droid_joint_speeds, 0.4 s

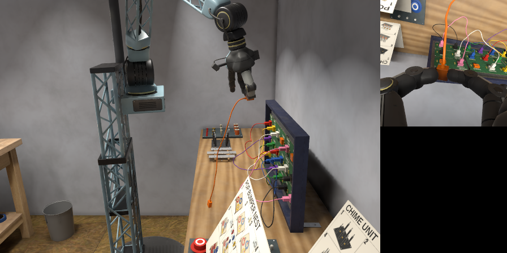R joints 82 26 34 102 -2 50 -141, 478 -512 543, 23 7 -97, 0 100 7, 13, tips 0 -21 158, 30 119 161, 0 16 161, -30 115 165. Torso joints 809. Base. Camera 187 -1568 753, 7 96 -28, 100 -9 -5

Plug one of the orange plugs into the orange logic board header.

[0.11, -0.21, 0.07, 0.47, 0.07, -0.23, -0.15, 1.00, 0.000, 0.000, 0.000, 0.000, 0.000, 0.000, 0.000, 0.000, 0.000, 0.000, 0.000, 0.000, 0.000, 0.000, 0.000, 0.000]
